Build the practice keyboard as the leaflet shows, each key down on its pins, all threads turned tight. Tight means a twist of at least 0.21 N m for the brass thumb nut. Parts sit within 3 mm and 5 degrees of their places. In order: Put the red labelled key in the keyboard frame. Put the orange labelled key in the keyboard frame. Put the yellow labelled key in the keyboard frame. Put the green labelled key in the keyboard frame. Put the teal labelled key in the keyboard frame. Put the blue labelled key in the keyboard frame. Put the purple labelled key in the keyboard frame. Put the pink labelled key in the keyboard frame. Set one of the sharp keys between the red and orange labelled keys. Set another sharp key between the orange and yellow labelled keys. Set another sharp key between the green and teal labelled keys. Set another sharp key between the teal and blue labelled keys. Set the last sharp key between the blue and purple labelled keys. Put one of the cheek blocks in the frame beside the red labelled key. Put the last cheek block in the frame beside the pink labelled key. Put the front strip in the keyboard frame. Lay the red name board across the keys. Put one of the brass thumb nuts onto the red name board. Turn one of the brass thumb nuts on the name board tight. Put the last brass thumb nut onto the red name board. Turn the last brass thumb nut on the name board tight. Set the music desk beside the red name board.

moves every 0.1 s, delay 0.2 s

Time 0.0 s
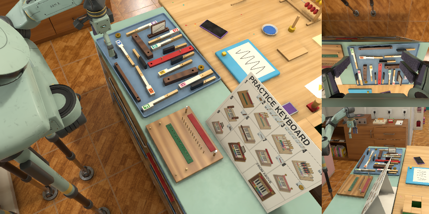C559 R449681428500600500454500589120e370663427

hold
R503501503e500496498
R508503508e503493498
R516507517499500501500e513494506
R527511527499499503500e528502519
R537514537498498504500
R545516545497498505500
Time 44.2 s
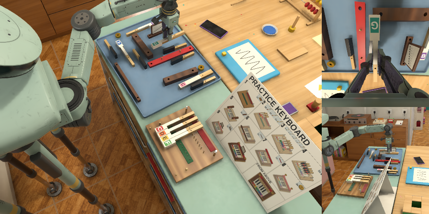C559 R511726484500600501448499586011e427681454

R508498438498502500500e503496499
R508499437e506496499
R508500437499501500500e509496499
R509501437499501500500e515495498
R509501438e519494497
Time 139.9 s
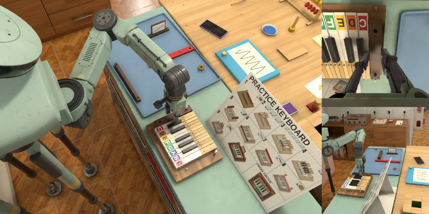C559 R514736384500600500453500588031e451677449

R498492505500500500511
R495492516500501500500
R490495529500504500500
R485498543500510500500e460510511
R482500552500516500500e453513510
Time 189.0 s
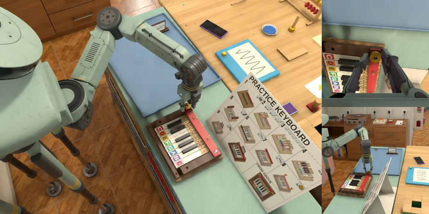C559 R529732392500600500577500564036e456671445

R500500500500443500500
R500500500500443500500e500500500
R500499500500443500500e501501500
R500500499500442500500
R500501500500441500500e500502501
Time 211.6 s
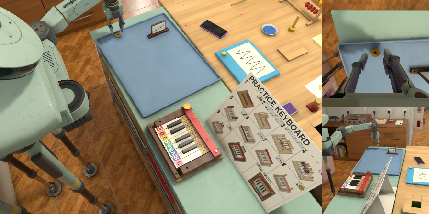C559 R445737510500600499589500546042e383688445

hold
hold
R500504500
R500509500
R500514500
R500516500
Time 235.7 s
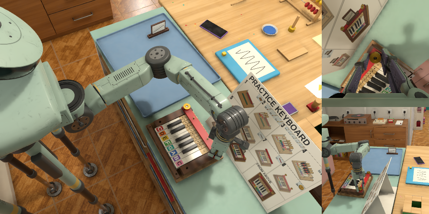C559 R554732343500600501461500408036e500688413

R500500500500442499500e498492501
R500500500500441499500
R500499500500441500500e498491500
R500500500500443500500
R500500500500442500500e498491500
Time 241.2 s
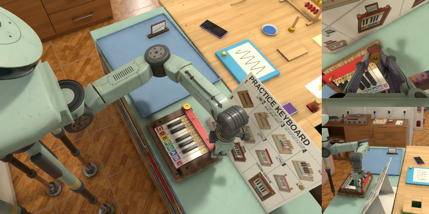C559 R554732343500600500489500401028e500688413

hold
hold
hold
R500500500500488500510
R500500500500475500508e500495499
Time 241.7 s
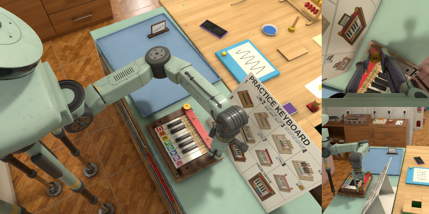C559 R554732343500600500445500417028e500689413

R500500500500460500500
R500500500500449500500e499493500
R499501500500445500500
R500500500500444500500e498492501
R500500500500444500500
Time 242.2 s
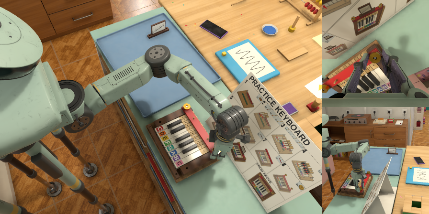C559 R554732342500600500497500400036e500687413

R500499501500443500500e498491500
R500500500500444500500
R500500500500443499500e498491500
R500500500500443500500
R500500500500444500500e498490499
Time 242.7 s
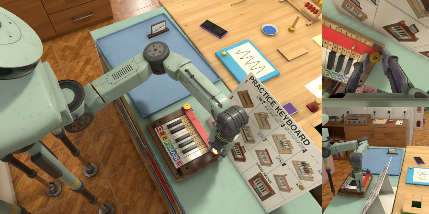C559 R554732343500600500586501448036e499683413

R500500500500444500500
R500500500500443500500e497488499
R500500500500444500500
R500499500500443500500e497488499
R500500500500445500500
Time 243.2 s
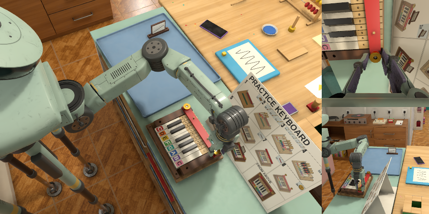C559 R554733343500600500587500550036e498678413

R500500500500444500500e496487498
R500500500500444500500
R500499500500443499500e499499501
R500500500500444499500
R500501500500445500500
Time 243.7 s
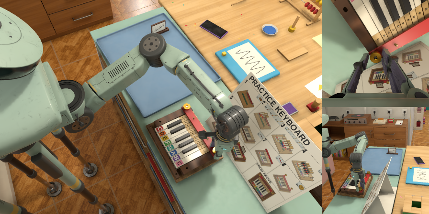C559 R554732343499600500497500600036e496671411

R500500500500445500500e501502500
R500500500500443500500
R500500500500442500500
R500499500500448500500
R500500500500468500500e498492498
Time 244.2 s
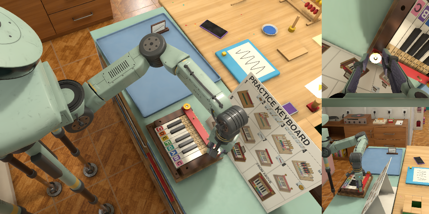C559 R554733343500600500411500546036e496672412

R500501500500488500500
R500500500
hold
R500500500500502500464
R500500500500512500500
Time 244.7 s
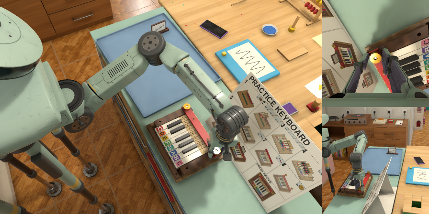C559 R554733343500600500400500497036e496669411

R500500500500524500500
R500500500500538500500e502508502
R500500500500549500500
R500500500500553500500e503511502
R500500500500552500500
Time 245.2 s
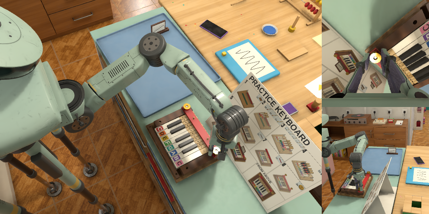C559 R554732343500600500405500532028e496672412

R500500500500539500500
R500500500500525500500e501504500
R500500500500520500500
R501500500500518500500
R501500500500517500500
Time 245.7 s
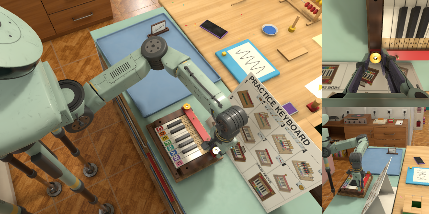C559 R554733343500600501457500590028e497677413

R501500500500520500500e501503500
R501500500500533500500
R501500500500547500500e502507500
R501500500500553501500
R501500500500554500500e502508500
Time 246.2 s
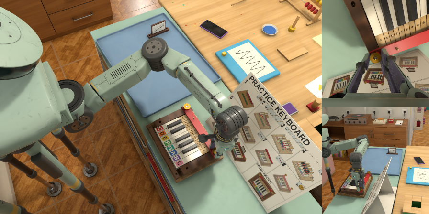C559 R554733343500600500499500600028e498679413

R501500500500555500500
R501500500499555500500e502507500
R501500500499554500500
R501500500499555500500e502508500
R501500500500556500500
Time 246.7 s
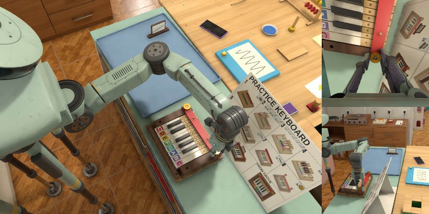C559 R554733343500600501585500553028e499683413

R501500499500552500500e501506500
R501500499500539500500
R501500499500525501500
R501500499500519501500
R501500499500518500500
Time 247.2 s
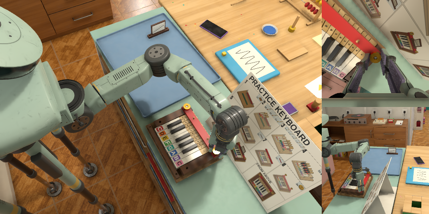C559 R554733343500600501593500464028e500687413

R501500499500518500500e500501500
R501500499500521500500
R501500499500533500500e500501500
R501500499500546500500
R501500499500554501500e499496500
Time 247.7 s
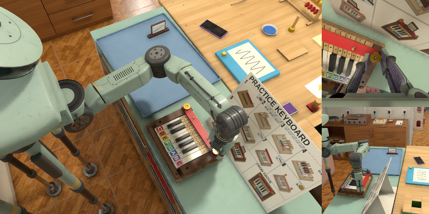C559 R554733343500600501573501432028e500689413

R501500499500552501500e498489500
R500500500500493500500e501502499
hold
hold
hold
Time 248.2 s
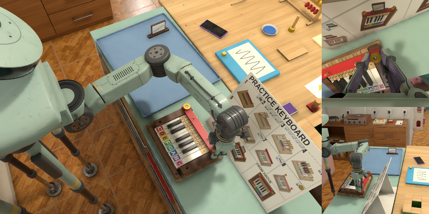C559 R554733343500600501522501403028e500688413

hold
R500500500500506499500
R500500500500512500500
R500500500500515500500
R500500500500514500500
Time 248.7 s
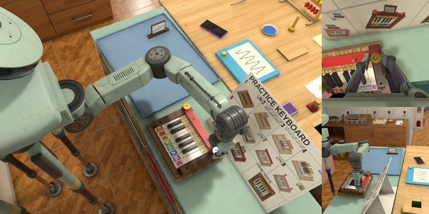C559 R554733343500600501528501404028e500689413

R500500500500509500500
hold
hold
R500500500500501500510
R500500500500501500508
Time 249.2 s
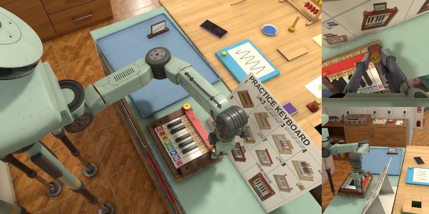C559 R554733343500600501513501401028e500690413

hold
hold
hold
hold
R500494500e498486500
R500486501500500500484e495476501
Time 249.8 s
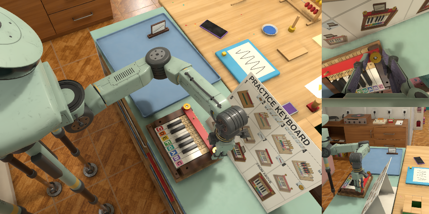C559 R554733343500600501512501401036e500690413

R497480508e492479506
R494479519500498500500e488486513
R489483535500494500500e478485525
R485488548500489500500e467480534
R482494555500482500500e461485538
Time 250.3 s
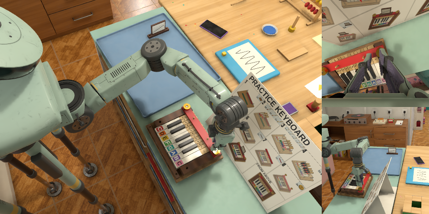C559 R552724348500600501514501401020e497682415

R481498557500475501500e460494537
R481500559500468501500e459498534
R481500559500462500500e457497531
R481500559500458500500e456495527
R481500558500457501500e457494522
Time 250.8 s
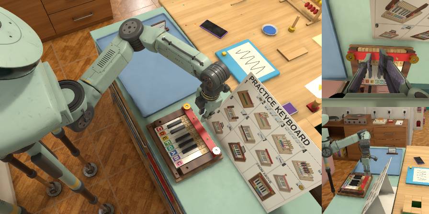C559 R542722379500600500556500417020e477676435

R481500559500455501500e457494518
R481500559500455501500e457494515
R481500558500456500500e460494512
R482500557500457500500e464501511
R482500558500456500500
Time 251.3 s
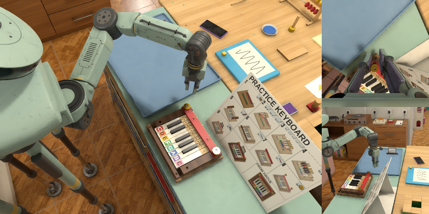C559 R532722411500600500599500486020e452673447

R481500558500456501500
R481500559501456501500e472494502
R481500559501456500500e474494501
R481499557501457500500e478495500
R481500557500457500500e482494499
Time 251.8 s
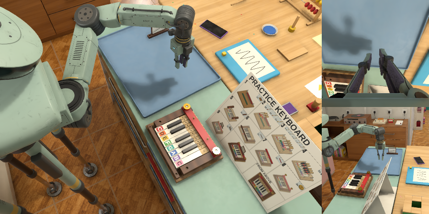C559 R522722443500600499577500564020e434673451

R482500557501457500500e487495499
R482500557501457500500e493498500
R481500559501457500500e496499500
R481500558500460500500
R481500558501466500500e505502501
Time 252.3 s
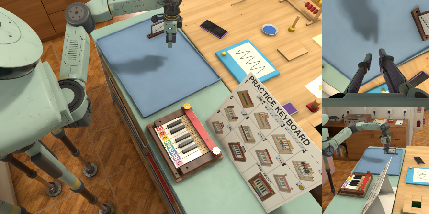C559 R512722475500600499505501600020e425671451

R482501558501472500500e511502501
R483501554501480500500e515506502
R485502547501487500500e516507501
R488503538501494500500
R492504529501498501500
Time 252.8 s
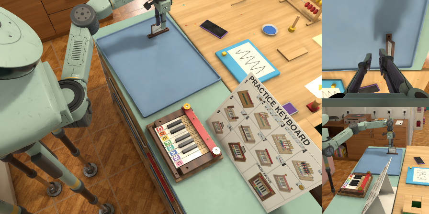C559 R501722505501600499453501588020e429673452

R497506516
R499507507
R500505501
R501502500501500500500
R501500500
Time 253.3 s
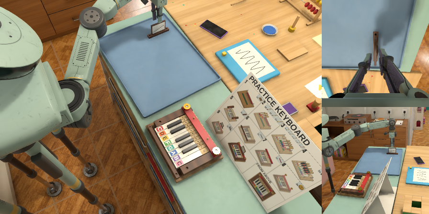C559 R498725516500600499449500586020e436677452

hold
R500500500
R500505500
R500511500
R500516500
R500518500
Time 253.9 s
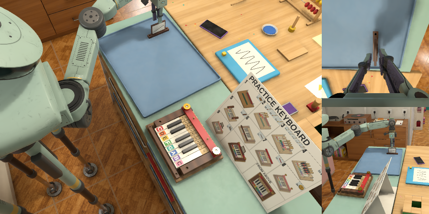C559 R498726516500600500449500586020e435677452

R500514500
R500509500
R500504500
hold
hold
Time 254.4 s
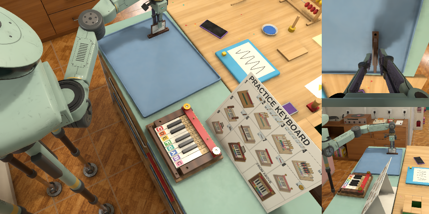C559 R498733516500600500449500586020e434681453

R500500500500500500480
hold
hold
hold
hold
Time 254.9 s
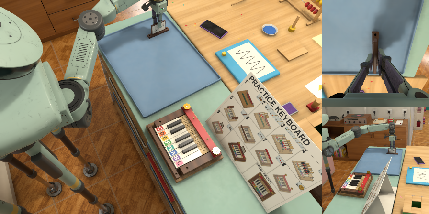C559 R498734516500600500449500586008e433681453

hold
hold
hold
hold
hold
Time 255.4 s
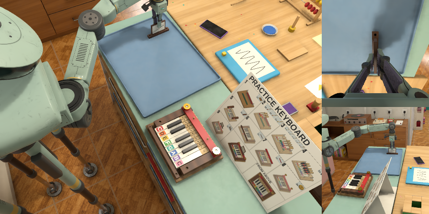C559 R498734516500600500449500586007e433681453

R500493499
R501485498e502489497
R502473492500501500500
R505465483
R509465470500504500500
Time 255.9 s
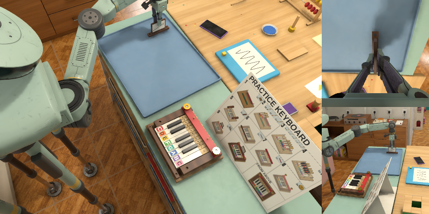C559 R498729515500600500449500586007e434679453

R512470456500508500500e483478494
R515479448499512500500e483481494
R516487444499515500500e487487496
R518494441499519500500e490491497
R518497441499522500500e494494497
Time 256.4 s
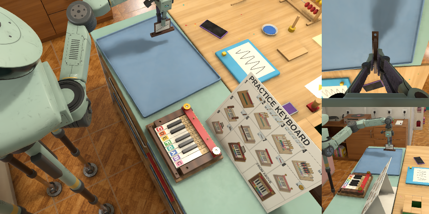C559 R504714494500600501462499593007e427669450

R517499442499523500500e499496498
R517500441499523500500e503498499
R517500441499523500500e507497499
R518500442499523500500e512498499
R518500442499523500500e516501500
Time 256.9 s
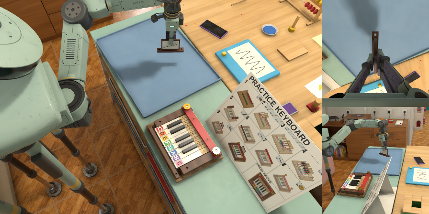C559 R513713462500600502502498600007e424665449

R518501440499523500500e520500499
R518501441499523500500e523498497
R517500442499523500500e526498496
R517500440500524500500e530500495
R517499442500523500500e533501494
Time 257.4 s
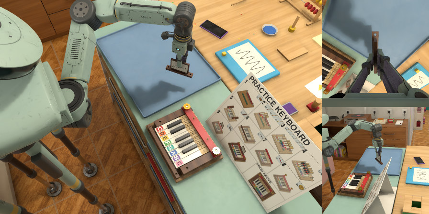C559 R523713430500600501544499590007e433664447

R517500442499522500500e538512496
R517500442499522500500e542516494
R518501441500521500500e545509487
R518501443500517500500e541500482
R516501444499513499500e538497479
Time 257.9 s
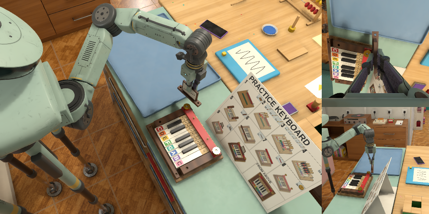C559 R532713398500600501578499563007e453667444

R515502449499510499500e534496478
R513503458500506499500
R510504467
R506505480499501500500
R503505489
